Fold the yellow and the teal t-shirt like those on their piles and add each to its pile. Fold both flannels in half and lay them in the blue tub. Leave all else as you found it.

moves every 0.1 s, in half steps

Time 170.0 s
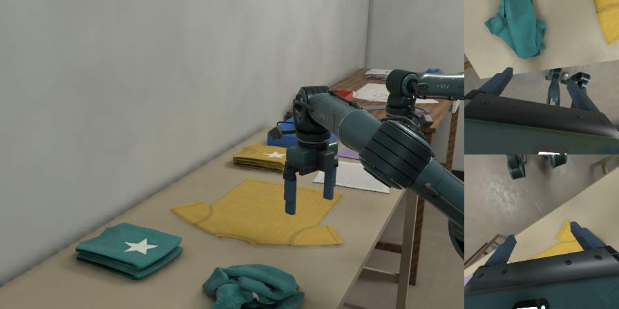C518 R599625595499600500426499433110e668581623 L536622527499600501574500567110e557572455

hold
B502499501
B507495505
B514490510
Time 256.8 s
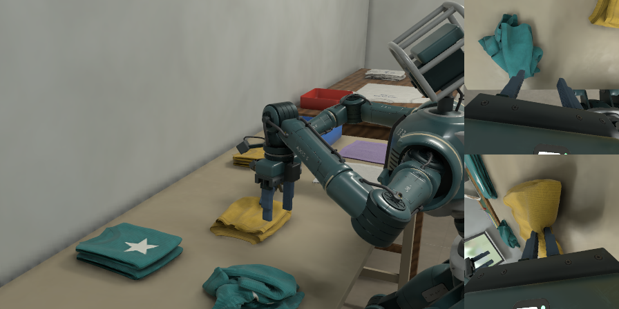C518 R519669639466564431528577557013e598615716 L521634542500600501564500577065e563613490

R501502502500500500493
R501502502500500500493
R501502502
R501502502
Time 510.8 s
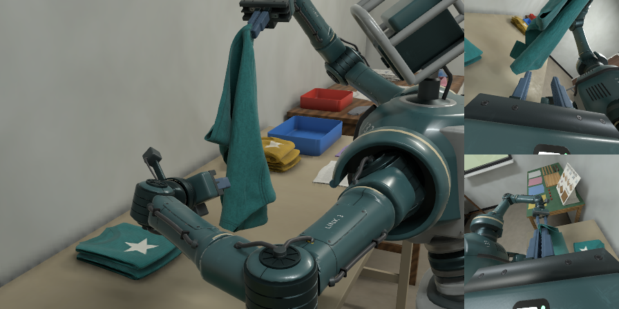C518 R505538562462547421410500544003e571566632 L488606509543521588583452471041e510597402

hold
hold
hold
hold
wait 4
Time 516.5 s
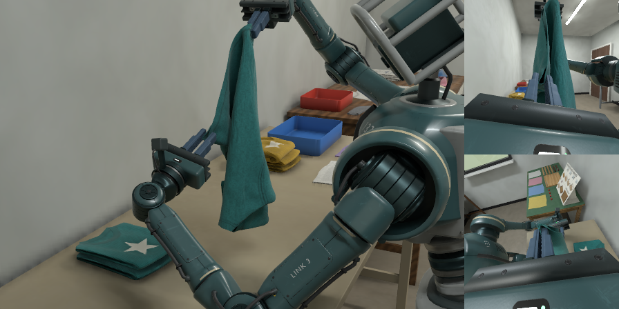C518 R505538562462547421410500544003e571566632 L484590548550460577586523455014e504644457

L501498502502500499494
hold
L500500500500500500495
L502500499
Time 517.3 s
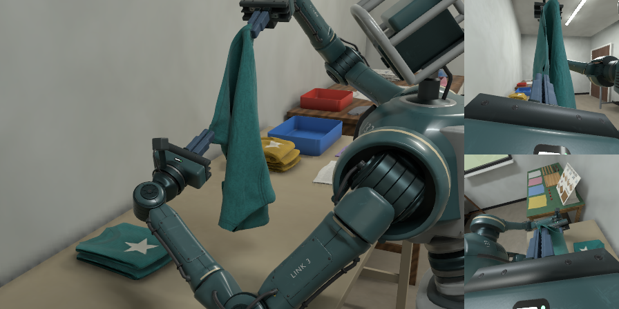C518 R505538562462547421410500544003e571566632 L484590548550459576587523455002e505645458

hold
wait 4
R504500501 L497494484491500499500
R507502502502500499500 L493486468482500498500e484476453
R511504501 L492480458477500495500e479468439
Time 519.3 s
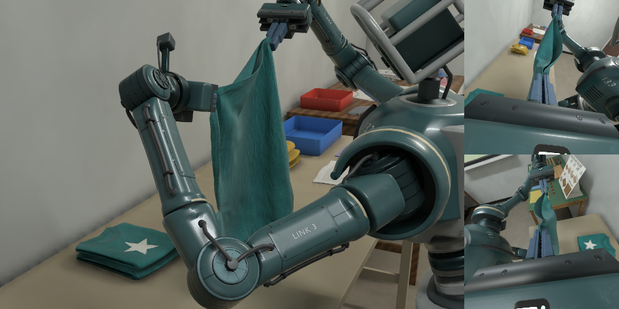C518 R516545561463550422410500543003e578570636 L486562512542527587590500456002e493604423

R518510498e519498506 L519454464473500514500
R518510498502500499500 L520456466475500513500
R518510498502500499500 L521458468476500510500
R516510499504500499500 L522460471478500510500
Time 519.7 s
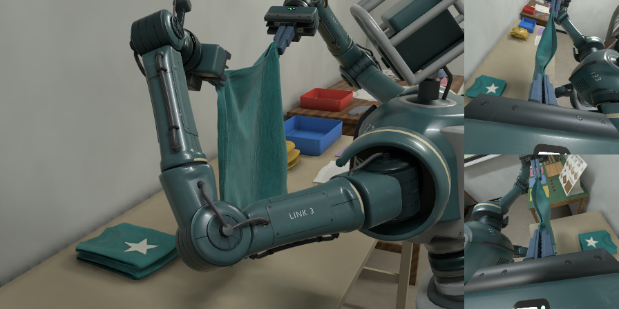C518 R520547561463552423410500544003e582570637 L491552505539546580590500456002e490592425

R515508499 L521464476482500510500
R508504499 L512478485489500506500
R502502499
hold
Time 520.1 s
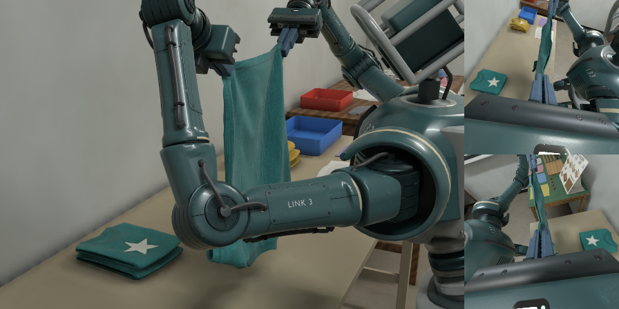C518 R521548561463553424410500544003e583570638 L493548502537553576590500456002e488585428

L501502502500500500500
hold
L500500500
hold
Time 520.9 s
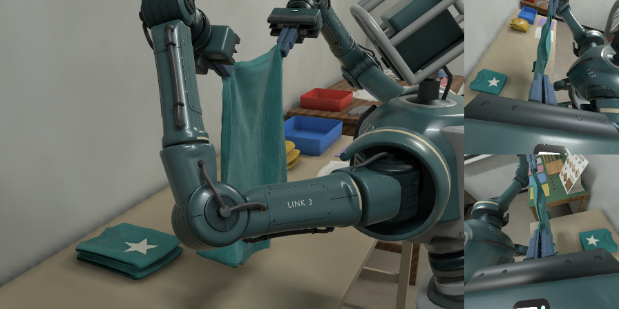C518 R521548561463553424410500544003e583570638 L493548502537553576590501456002e488585428

hold
R503500503 L499500498
R504500507 L498500494e504498492
R505500509 L495498491e504496492
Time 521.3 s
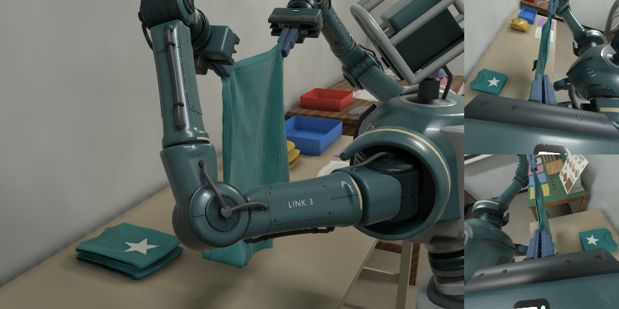C518 R522548562463553424410500544003e584570638 L493548501537553576590501456002e489585427

R505500509 L494498489e502498495
R506500511 L494500489e502502495
R504500511 L497502491e502500495
R504500511 L497500491e506498492
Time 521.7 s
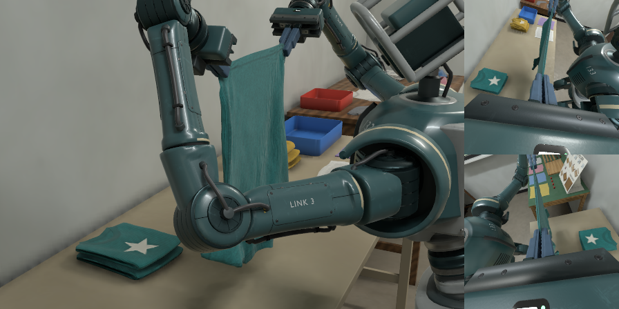C518 R523548564463553424410500544003e586570639 L492548499537553576590501456002e489585426

R505500509 L497500491e501498497
R505498509 L494498489e500500500
R506496511 L495498491
R506502511 L496502489
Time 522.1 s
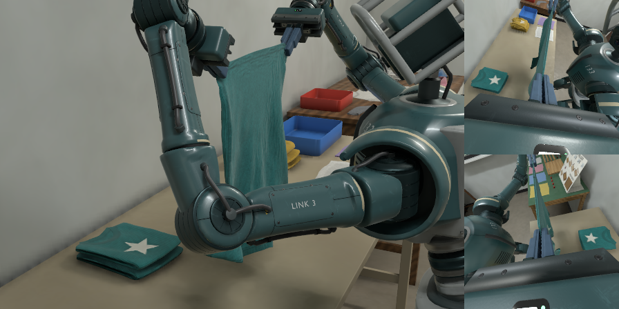C518 R524548566463553424410500544003e587571639 L491548497537553576590501456002e490585425

R500500500 L500500500
hold
hold
hold
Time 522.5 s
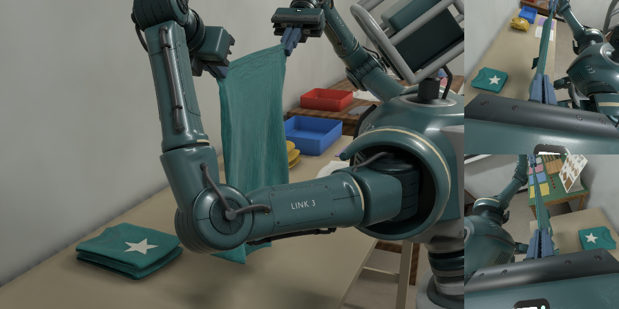C518 R524548565463553424410500544003e587571639 L491548498537553576590501456002e490585425

hold
hold
hold
hold
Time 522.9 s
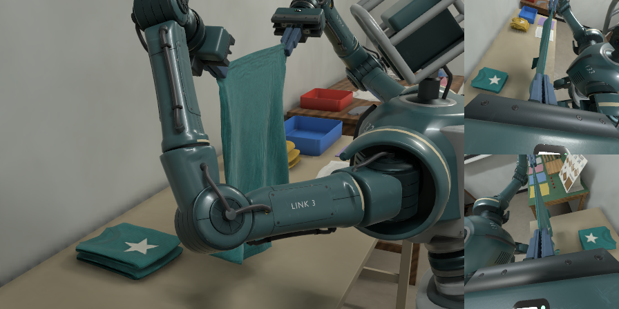C518 R524548565463553424410500544003e587571639 L491548498537553576590501456002e490585425

hold
hold
hold
hold
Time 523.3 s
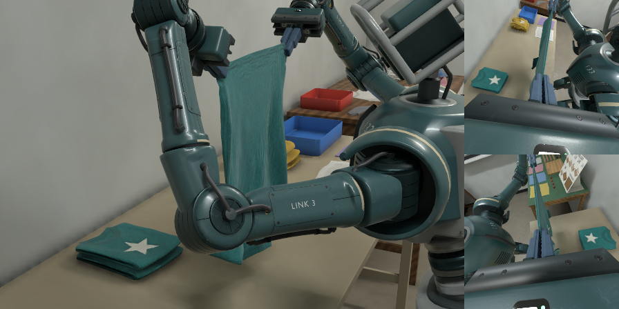C518 R524548565463553424410500544003e587571639 L491548498537553576590501456002e490585425

hold
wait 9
R501498504 L503500501 B500501500
R504498507 L506500504 B501504499
R508500512500498500500 L510500509499498498500 B502508498
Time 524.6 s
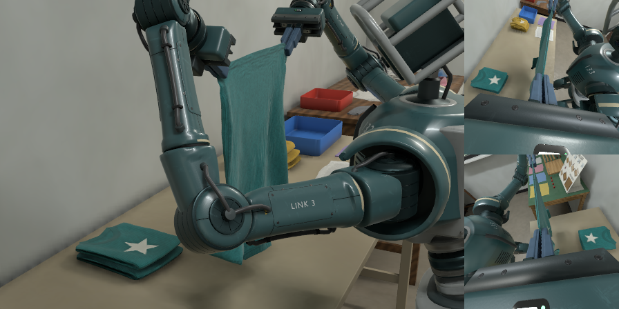C518 R524548566463553424410500544003e587572639 L491548498537553576590501456002e489585425

R512500515 L512500511 B503511497
R512500517 L515500514500498500500 B503512497
R515500518500498500500 L518498515 B503513496
R515500520 L518498517 B503513496
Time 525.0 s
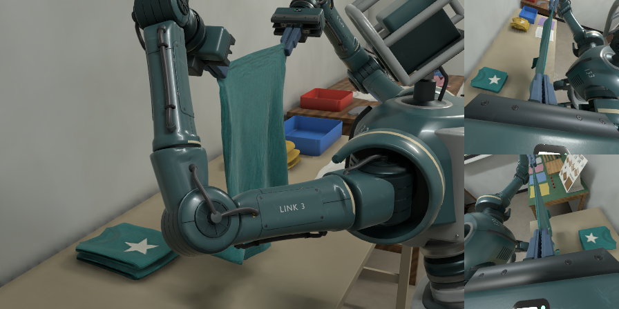C518 R524548566463553424410500543003e587573636 L491548498537553577590500457002e485585422

R513498519 L515500514 B502512497
R510500516 L513500513500498500500 B502510498
R508500510 L510500509 B502507498
R504500507 B501504499
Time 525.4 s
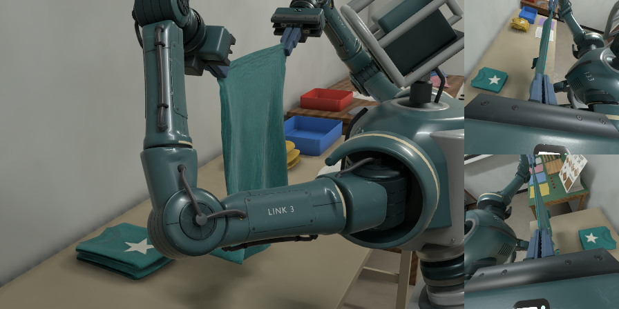C518 R524548565463553424410500544003e588574633 L491548498537553577590500457002e481585421

L501500502
R503498501 L502500499
hold
hold
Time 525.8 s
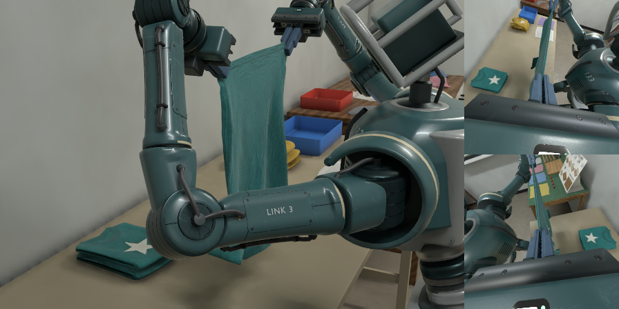C518 R524548566463553424410500544003e588574633 L491548498537553577590500457002e481585420

hold
hold
L500500500
hold
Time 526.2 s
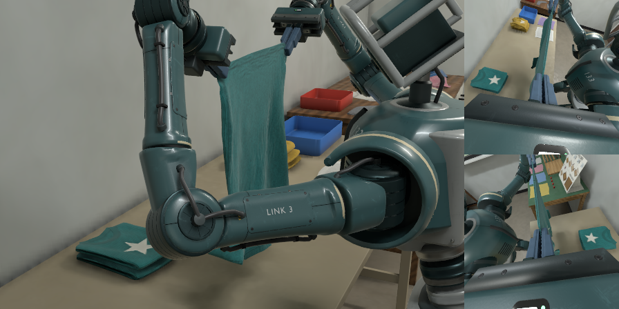C518 R524548566463553424410500544003e588574633 L491548498537553577590500457002e481585420

hold
R500502500 L500502500
R500512500e500512500 L500512500e500512500
R501528502e500530500 L499528498e500528500
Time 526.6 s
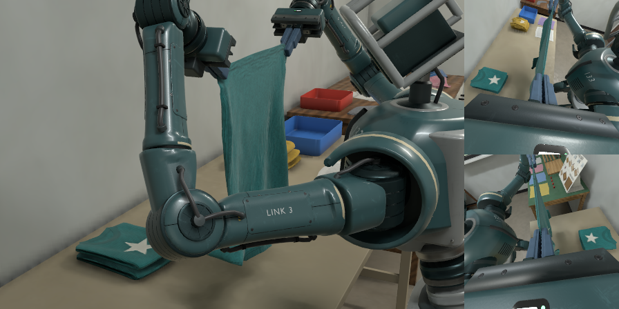C518 R524549565463553424410500544003e588575633 L491549498537553577590500457002e481586420

R501544502e502544499 L499542498e501542497
R500552500e503548501 L499552498e501550496
R500548500e504546501 L499548498e502546495
R501544502e503542501 L499544498e501542497
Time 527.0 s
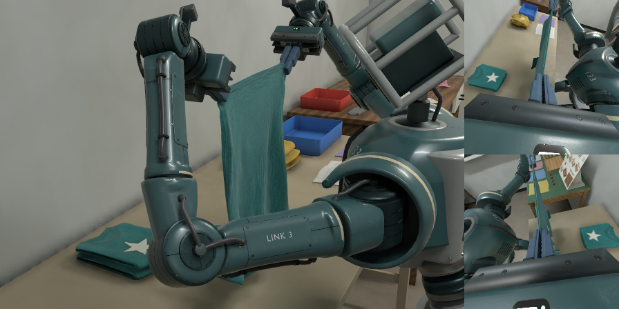C518 R524560565463553424410500544003e589585633 L491560498537553577590500457002e481596419

R501536502e500538500 L500536500e500536500
R500532500e497534499 L500534500e499534503
R500522500e495530498 L499524498e496530508
R500510500
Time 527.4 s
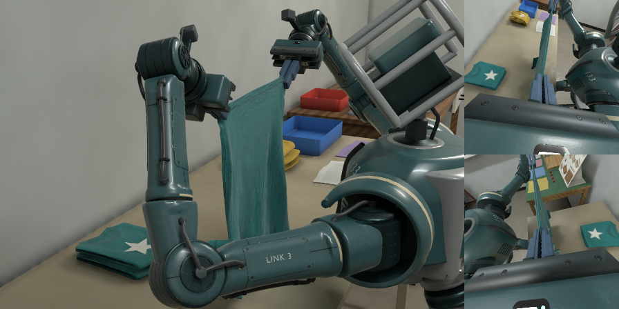C518 R524567565463553424410500544003e588592633 L491567498537553577590500457002e481603420

hold
hold
L500502500
hold
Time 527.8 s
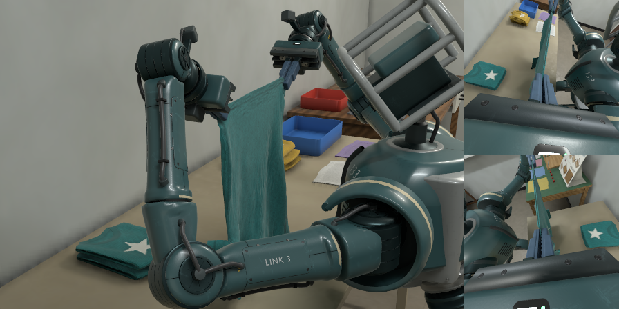C518 R524567565463553424410500544003e588592633 L491567498537553577590500457002e481603420

hold
hold
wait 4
R500512494501506497500 L489512498497504499500
R499526485502510495500 L477526500493506498500
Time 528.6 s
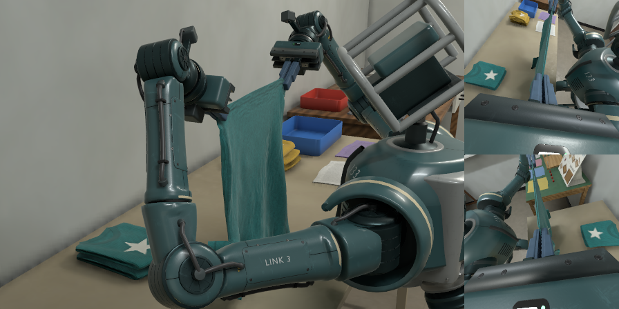C518 R524568565462554424411501545003e588593633 L490568498537553576590500456002e480604421

R496534489502512493500 L472536503490504497500
R491538499502512493500 L469538509492502496500
R480542509499510492500 L469542515494498496500
R470546517497508492500 L468544517494494494500
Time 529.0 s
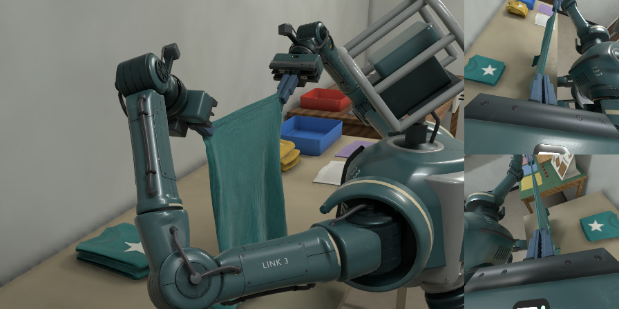C518 R521576564459556428415505552003e591595634 L484576500540556572589495454002e480607422

R463546521497506492500 L466546518494492494500
R461546522497508492500 L466546518494492494500
R461544522497508491500 L466544518494490494500
R463542521497510491500 L465542521493490492500
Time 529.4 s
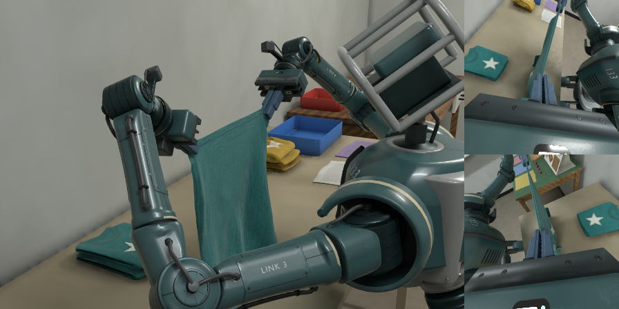C518 R513586569459557429418512556003e589599634 L477586504539558572591489460002e480612422

R467540520497510491500 L467540520493490492500
R469536519497510492500 L468536517496492493500
R470530517497508492500 L469532515496492493500
R475526515498508494500 L475526513496492495500e499502503
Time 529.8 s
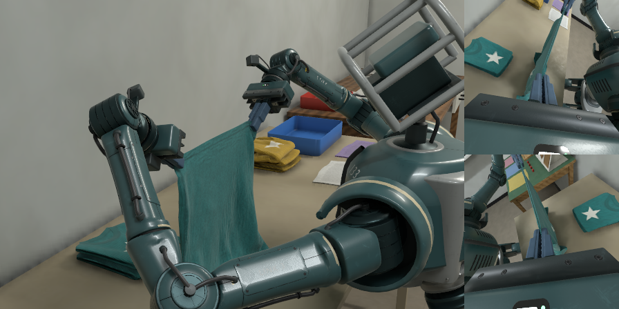C518 R506594573458558430423519561003e588602634 L470594508538558572592482466002e479614424

R486516509 L484516510497496497500e500500500
hold
hold
hold
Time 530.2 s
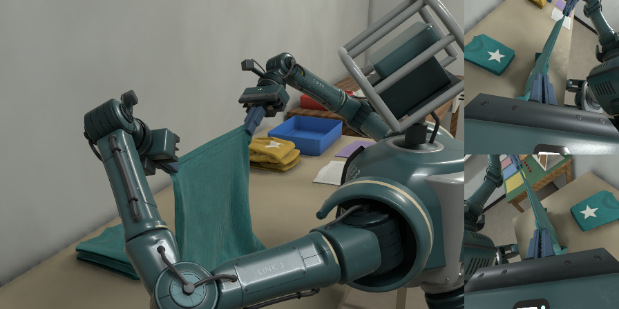C518 R504596574457558431425519563003e587602634 L468596509537559572593480468002e479614424

hold
hold
L501498497
hold
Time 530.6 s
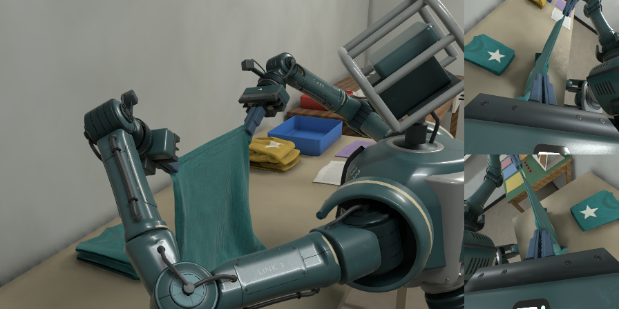C518 R504596574458558431425519563003e587602634 L468596509537559572593480468002e479614424

hold
hold
hold
hold
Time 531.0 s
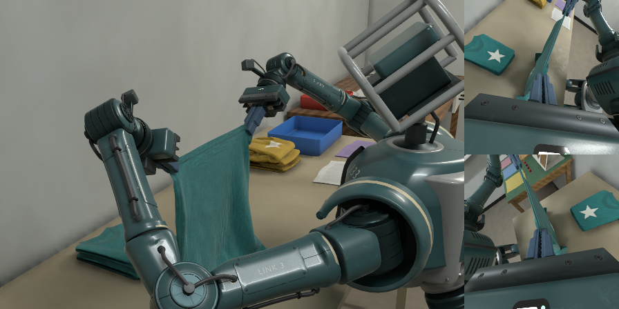C518 R504596574457558431425519563003e587602634 L468596509537559572593480468002e479614424

hold
hold
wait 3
R485510505499504496500 L484510503497494499500
R469520509498508494500 L468522507496490495500
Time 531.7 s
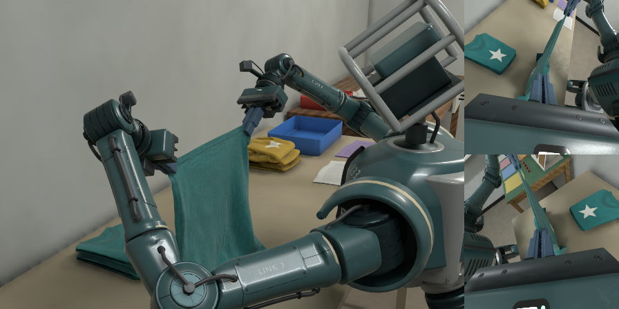C518 R502597574457559431426521564003e587603634 L466597509536559572593479471002e479614424

R461528509497510492500 L459528510496490493500
R459528510497510492500e482498496 L457530511494490494500
R456530513497512492500 L458532512494488494500
R455532516497512492500 L455534516494488494500
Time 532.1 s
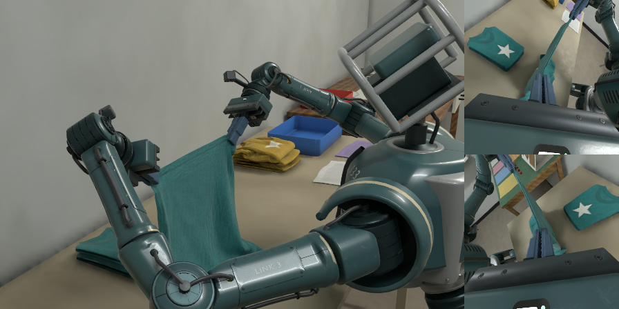C518 R493604577456560433433527569003e582603633 L457604512533560573594473479002e478616427

R453534518497514492500 L453534518496488493500
R452536521497514491500 L451536519494486496500
R451536523499516492500 L450536521494484496500
R449536524500516494500 L447536525496482495500
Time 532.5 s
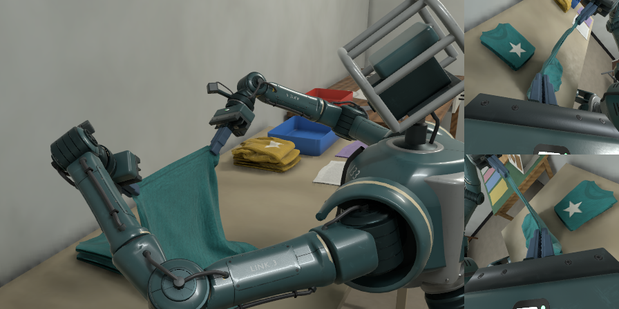C518 R482612581453562437442531575003e577605631 L446612516529562573594468490002e477617431

R447536525498518494500 L447538525496482495500
R448540526497518492500 L447538525496482495500
R446540527498518494500 L445540525496482495500e493496523
R447542529496520495500 L444542528496480493500e494496525
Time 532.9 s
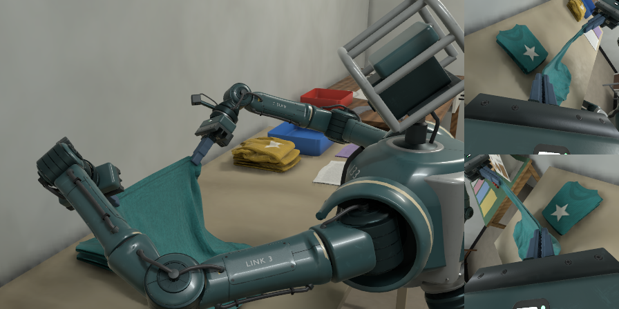C518 R471620587448563442453536581003e571607629 L434620522522563575593464503002e475618437

R449544530496522493500 L447542529496478493500e495504529
R450546532496524493500 L449546530496476493500
R448546535494526494500 L450548532497474492500
R451548536494526494500 L452548533497474492500
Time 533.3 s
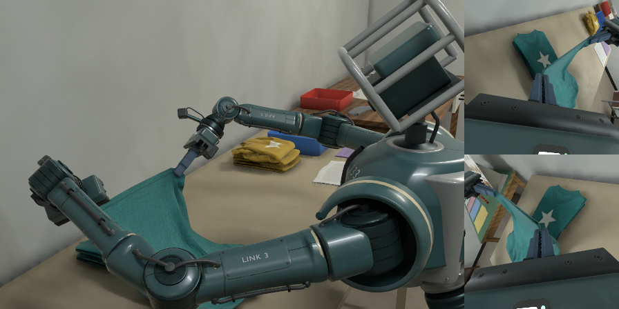C518 R460630594442564449470541586003e566610627 L423630529512563576589459520002e474619444

R454548537494526494500 L454548537497474492500
R455546536496526495500 L454546537497474492500
R457544536496526495500 L455544535497474492500
R459544535494526494500 L458542531499474492500
